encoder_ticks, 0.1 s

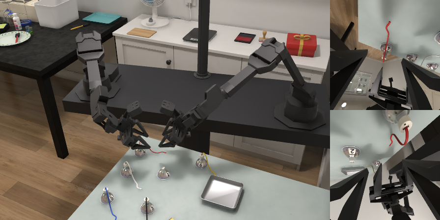R joints 29 39 77 54 70 -108, 438 -88 95, -31 69 -65, -91 -41 0, 66. L joints 48 37 81 53 35 -75, 397 -41 78, 3 -72 -70, 100 7 -2, 66. Camera 1384 276 914, -79 -24 -56, -27 96 -3
2374,2486,2927,2657,2849,820,66,2592,2471,2975,2647,2446,1194,66

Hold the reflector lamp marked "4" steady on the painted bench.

2330,2464,2959,2640,2904,766,66,2623,2511,2911,2594,2415,1299,66
